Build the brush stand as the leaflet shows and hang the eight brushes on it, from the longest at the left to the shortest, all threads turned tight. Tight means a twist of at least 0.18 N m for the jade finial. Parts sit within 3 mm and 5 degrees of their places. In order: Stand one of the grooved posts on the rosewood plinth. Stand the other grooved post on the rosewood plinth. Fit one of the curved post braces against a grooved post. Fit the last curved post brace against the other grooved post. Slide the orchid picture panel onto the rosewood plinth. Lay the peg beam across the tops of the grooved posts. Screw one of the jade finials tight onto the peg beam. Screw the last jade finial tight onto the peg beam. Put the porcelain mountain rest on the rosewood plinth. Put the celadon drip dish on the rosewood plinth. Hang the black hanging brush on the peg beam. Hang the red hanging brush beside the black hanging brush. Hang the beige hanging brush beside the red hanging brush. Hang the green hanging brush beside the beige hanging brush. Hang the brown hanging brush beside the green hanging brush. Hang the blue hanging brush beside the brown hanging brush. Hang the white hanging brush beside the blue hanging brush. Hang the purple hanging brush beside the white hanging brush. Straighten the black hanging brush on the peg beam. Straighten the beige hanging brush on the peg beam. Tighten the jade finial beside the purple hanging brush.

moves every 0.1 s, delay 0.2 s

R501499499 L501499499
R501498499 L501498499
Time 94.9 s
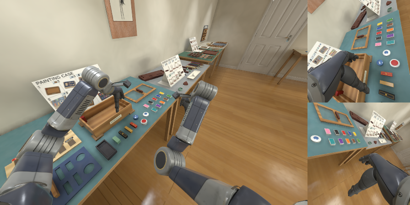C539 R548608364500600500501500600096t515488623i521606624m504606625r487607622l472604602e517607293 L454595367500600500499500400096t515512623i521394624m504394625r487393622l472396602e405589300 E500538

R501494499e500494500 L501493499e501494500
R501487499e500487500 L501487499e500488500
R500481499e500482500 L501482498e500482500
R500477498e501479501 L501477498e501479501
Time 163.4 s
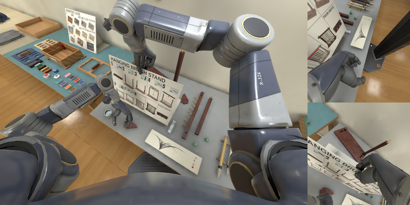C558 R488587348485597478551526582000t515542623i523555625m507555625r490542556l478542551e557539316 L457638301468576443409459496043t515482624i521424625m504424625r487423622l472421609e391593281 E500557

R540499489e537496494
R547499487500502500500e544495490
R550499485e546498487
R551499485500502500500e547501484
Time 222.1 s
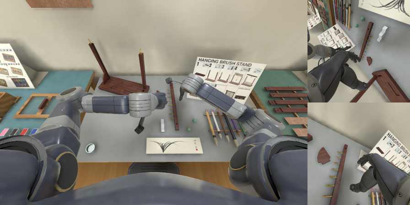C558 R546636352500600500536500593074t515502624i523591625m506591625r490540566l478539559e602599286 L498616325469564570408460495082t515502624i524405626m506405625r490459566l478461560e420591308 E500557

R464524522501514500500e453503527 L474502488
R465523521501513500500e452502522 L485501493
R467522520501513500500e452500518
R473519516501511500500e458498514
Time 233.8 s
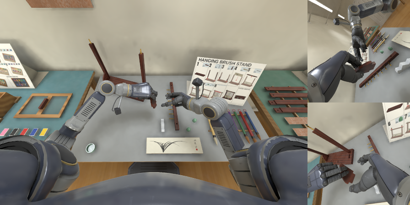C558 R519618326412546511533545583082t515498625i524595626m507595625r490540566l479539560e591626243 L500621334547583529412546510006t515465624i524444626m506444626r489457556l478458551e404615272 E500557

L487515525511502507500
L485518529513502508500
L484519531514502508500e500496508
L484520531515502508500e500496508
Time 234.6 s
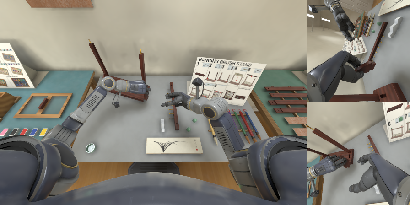C558 R519617326412546511533545583082t515498625i524595626m507595625r490540566l479539560e591626243 L489635357534577554406522527005t515465624i524444626m506444626r489457556l478458551e405613277 E500557

L488518528512501507500
L492516525509501506500e506497511
L496514521507501504500e506496512
L499510516
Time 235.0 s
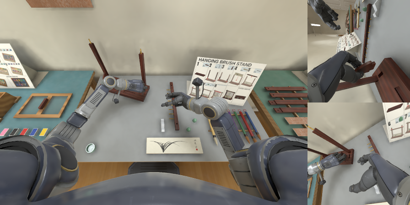C558 R519617326412546511533545583082t515498625i524595626m507595625r490540566l479539560e591626243 L482643371528568568406506533005t515465624i524444626m506444626r489457556l478458551e408613281 E500557

L501508511
L502504506
L501501502
hold
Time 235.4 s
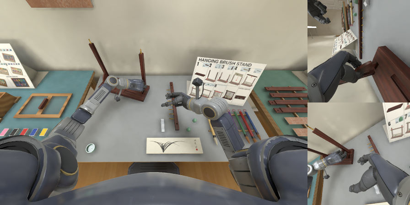C558 R519617326412546511533545583082t515498625i524595626m507595625r490540566l479539560e591626243 L482648379526565572406500534005t515465624i524444626m506444626r489457556l478458551e411612285 E500557

hold
hold
L500501499502501500500
L501502499503501500500
L501502499503501500500
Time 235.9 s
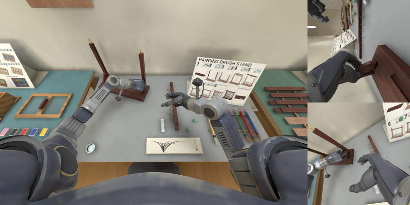C558 R519617326412546511533545583082t515498625i524595626m507595625r490540566l479539560e591626243 L482649380526565572406500534005t515465624i524444626m506444626r489457556l478458551e411612286 E500557

L500502499502501500500
L500502499501501500500
hold
hold
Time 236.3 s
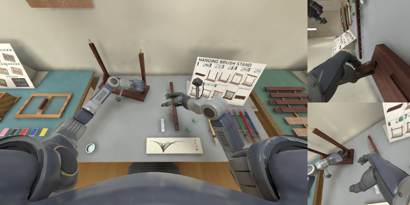C558 R519617326412546511533545583082t515498625i524595626m507595625r490540566l479539560e591626243 L482650380527562574406499535005t515465624i524444626m506444626r489457556l478458551e412614285 E500557

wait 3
L500500500
L500501500
L500503499
L500504499
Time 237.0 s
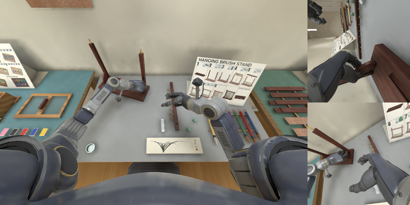C558 R519617326412546511533545583082t515498625i524595626m507595625r490540566l479539560e591626243 L482651381528561574407499536005t515465624i524444626m506444626r489457556l478458551e412614285 E500557

L499504499
L499504499
L500504499
L500505499
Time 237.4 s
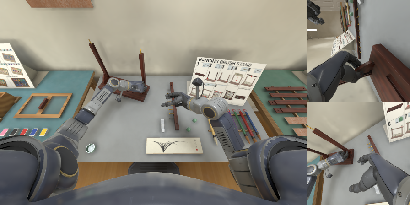C558 R519617326412546511533545583082t515498625i524595626m507595625r490540566l479539560e591626243 L482653381528561574407499536005t515465624i524444626m506444626r489457556l478458551e413614285 E500557

L500505499
L500504499
hold
hold
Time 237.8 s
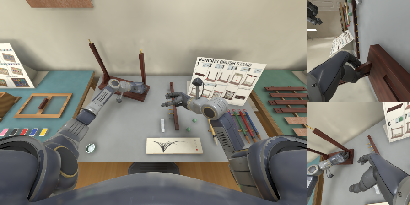C558 R519617326412546511533545583082t515498625i524595626m507595625r490540566l479539560e591626243 L482655381528561574407499536005t515465624i524444626m506444626r489457556l478458551e414615285 E500557

Lt501491497i499505498m500504497
Lt500497499i500502499m500501499
Lt500501500i500499500m500499500
Lt500502500i500498500m500498500
L500500499t500503500i500497500m500497500
Lt500504500i500496500m500496500
Lt500504500i500493500m500493500r500502504l501502503
Li500495500r500501504l500501503
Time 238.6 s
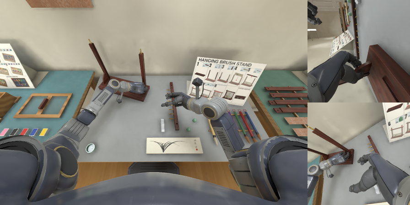C558 R519617326412546511533545583082t515498625i524595626m507595625r490540566l479539560e591626243 L482655381528562574407499536010t515467624i524442626m506442625r489457556l478458551e414615285 E500557

Lr500502507l501502505
hold
Lt500504500i500497500m500497500r500500504l500500502
L499496496t500506500i500494500m500495500r500500502l500500502
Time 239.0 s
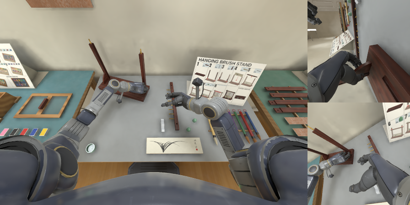C558 R519617326412546511533545583082t515498625i524595626m507595625r490540566l479539560e591626243 L482655381528561574407499536021t515471624i524435626m506435625r490460562l478460556e414615285 E500557

L497493492r500500502
L496491488l501501502
L495489486
L494486483e489500488
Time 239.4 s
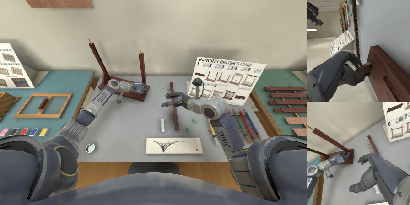C558 R519617326412546511533545583082t515498625i524595626m507595625r490540566l479539560e591626243 L481654379528561574407499536030t515476624i524430626m506431625r490460565l478461558e413615283 E500557

L494485482l500500501e488499487
L494486483
L495488485
L497493491
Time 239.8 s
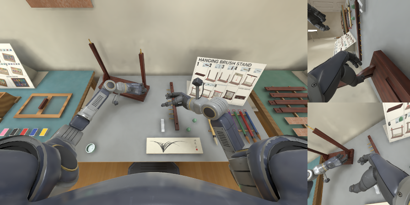C558 R519617326412546511533545583082t515498625i524595626m507595625r490540566l479539560e591626243 L479649372527561574407499536032t515477624i524429626m506430625r490460566l479461559e408616277 E500557

hold
L501499499
hold
L500499499
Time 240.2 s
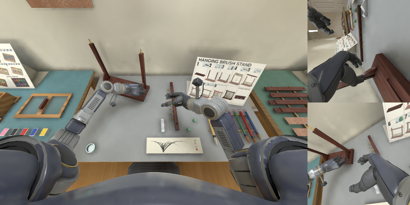C558 R519617326412546511533545583082t515498625i524595626m507595625r490540566l479539560e591626243 L477646369528561574407499536032t515477624i524429626m506430625r490460566l478461560e407616274 E500557

Lt500504501i500495501m500498500r500500501
Lt500514502i499484502m500489501r500502512l501501504
Lt500526501i498474501m499477502r499488541l501500525
Lt500529498i497475498m498475501r497456553l497476545
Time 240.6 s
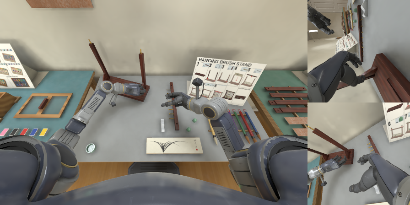C558 R519617326412546511533545583082t515498625i524595626m507595625r490540566l479539560e591626243 L477645369528561574407499536037t515479625i524426626m506428626r490460567l478461560e407616274 E500557

Lt501521496i498483496m498476498r498439539l492441538
Lr499453513l493438514
Lt500504499i500494498r500476500l496463495
Lr500488498l500486494
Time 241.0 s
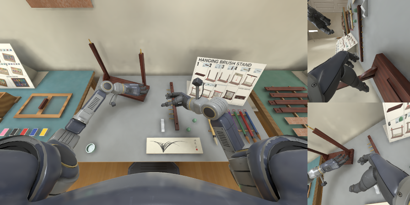C558 R519617326412546511533545583082t515498625i524595626m507595625r490540566l479539560e591626243 L477645369528561574407499536096t515510624i521399626m504398626r487411624l473420610e407616274 E500557

hold
hold
R509492499 L505500490498503502500
R519483499 L510501480496507504500
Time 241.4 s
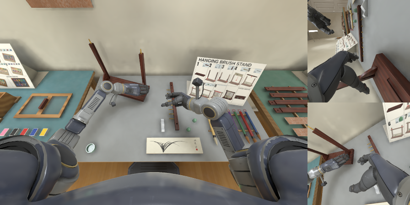C558 R519617326412546511533545583082t515498625i524595626m507595625r490540566l479539560e591626243 L477645369528561574407499536096t515513623i521396625m504394625r487393622l472396602e407616274 E500557

R527476499 L515501473495510507500
R531472499e524483506 L518502469495512508500e493490508
R534469499e527479505 L519503466494513509500
R536468499e526479504 L520503464493513509500
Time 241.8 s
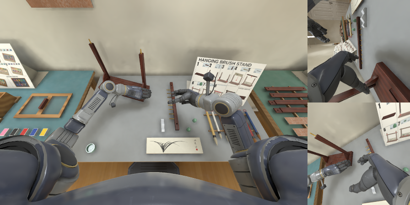C558 R529608326412546511533545583082t515498625i524595626m507595625r490540566l479539560e598621245 L484647358531569566413493549096t515513623i521396625m504394625r487393622l472396602e405614276 E500557

R536468499e524478503 L521502464493513509500
R535468499e522478502 L521502464493513509500
R534469499e519478501 L521502464493514509500
R532471499e517479500 L520503464493514509500
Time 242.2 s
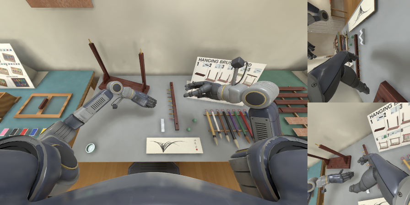C558 R545594326412546511534545583082t515498625i524595626m507595625r490540566l479539560e609611246 L492648341532579552426488566096t515513623i521396625m504394625r487393622l472396602e404609282 E500557

R528475499 L520503464493513509500
R522480499 L521503464494513509500
R511489499 L521503464494513509500
L521503464493513509500
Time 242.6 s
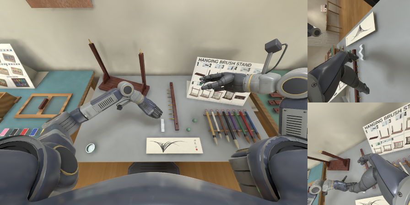C558 R557584326412546511533545583082t515498625i524595626m507595625r490540566l479539560e614605246 L500650327530587539441485579096t515513623i521396625m504394625r487393622l472396602e407606289 E500557

L521503464493514509500
R499500499 L521503464493514509500e529492525
L521503464493513509500e532492523
L521503464493513509500
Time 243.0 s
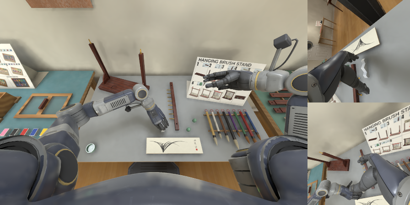C558 R558583326412546511533545583082t515498625i524595626m507595625r490540566l479539560e615603246 L509652311524594524461487591096t515513623i521396625m504394625r487393622l472396602e416604298 E500557

L521503464493513509500
L521503464494513509500
L520503465494513509500
L519503467494512508500e543496507
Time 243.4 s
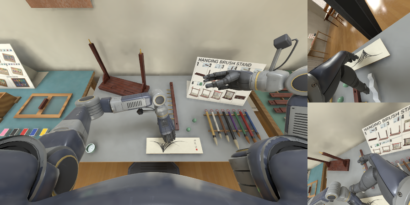C558 R558583326412546511533545583082t515498625i524595626m507595625r490540566l479539560e615603246 L519654293511599509484493598096t515513623i521396625m504394625r487393622l472396602e437601308 E500557

L516503472495510507500e537496504
L512502478496508505500e530498501
L507501487
L502500495499501500500
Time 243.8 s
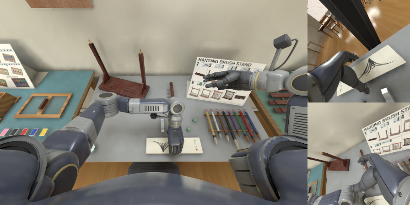C558 R558583326412546511533545583082t515498625i524595626m507595625r490540566l479539560e615603246 L525655281501600501499499600096t515513623i521396625m504394625r487393622l472396602e450600310 E500557

hold
L499500500500500500500
L499500500
hold
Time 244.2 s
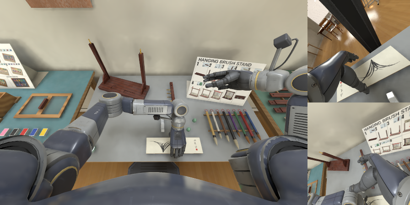C558 R558582326412546511533545583082t515498625i524595626m507595625r490540566l479539560e615603246 L526655279500600500501500600096t515513623i521396625m504394625r487393622l472396602e455600310 E500557

hold
R498499499
R497499498 L498499500
hold
L498500499
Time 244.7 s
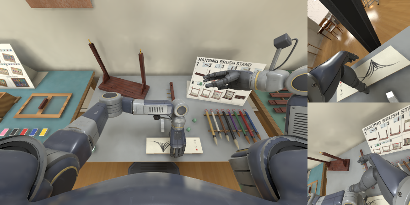C558 R558582326412546511533545583082t515498625i524595626m507595625r490540566l479539560e615603246 L526655279500600500501500600096t515513623i521396625m504394625r487393622l472396602e455600310 E500557

hold
hold
L500506499
L500514499t500499500i500499500m500501500r500501500
L499519499
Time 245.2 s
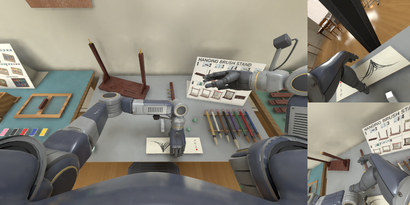C558 R558582325412546511533545583082t515498625i524595626m507595625r490540566l479539560e615603246 L526655279500600500501500600096t515513623i521396625m504394625r487393622l472396602e454600310 E500557

L499520499
R499499499 L499518499
L499514498500501500500
L499510499
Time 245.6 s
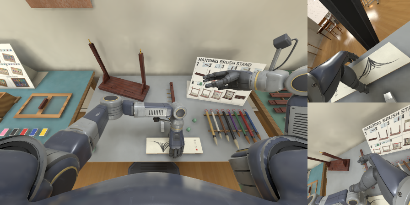C558 R558582325412546511533545583082t515498625i524595626m507595625r490540566l479539560e615603246 L526663279500600500501500600096t515511623i521395624m504395625r487394622l472396602e455603308 E500557

L500506499t500491501i500507501m500505500r500503500l500503502
L500503500t500490501i500508501m500506500r500504500
Lt500491501i500507500m500506500r500504500
Lt500499500i499500500m500506500r500504500l500503502
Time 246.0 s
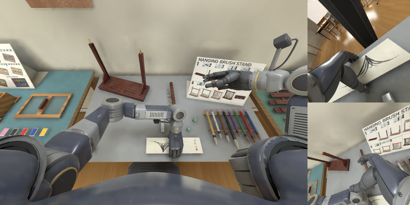C558 R558582325412546511533545583082t515498625i524595626m507595625r490540566l479539560e615603246 L526668279500600500502500600093t515506624i521400625m504398625r487396622l472397603e456605306 E500557

Lm500506500r500504500l500504502
Lt500495501i500504501m500500501r500507500l500506503
Lt500489502i500506501m500500501r500507500l500506503
Lt500485502i500508501m500501500r500500499
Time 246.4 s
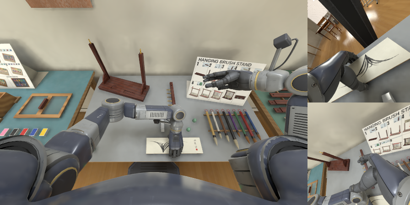C558 R558582325412546511533545583082t515498625i524595626m507595625r490540566l479539560e615603246 L526668279500600500502500600088t515504624i521401625m504403625r487401622l472401605e456605306 E500557

Lt500483501m500503500r500501500
Lt500485501
Li500508501r500503501
L499499499i500509501
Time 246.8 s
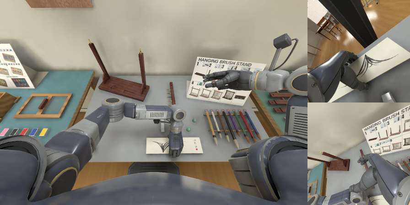C558 R558582325412546511533545583082t515498625i524595626m507595625r490540566l479539560e615603246 L526668279500600500502500600085t515502624i521402625m504402625r487402621l472407608e456605306 E500557

L499494499e499495503
L499487499
L499478499
L499472499
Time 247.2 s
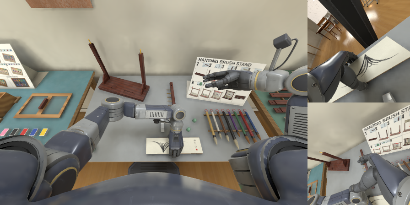C558 R558582325412546511533545583082t515498625i524595626m507595625r490540566l479539560e615603246 L526667279500600500502500600085t515502624i521402625m504402626r487402622l472407608e456604307 E500557

L499472499
L499476499
L499486499
hold
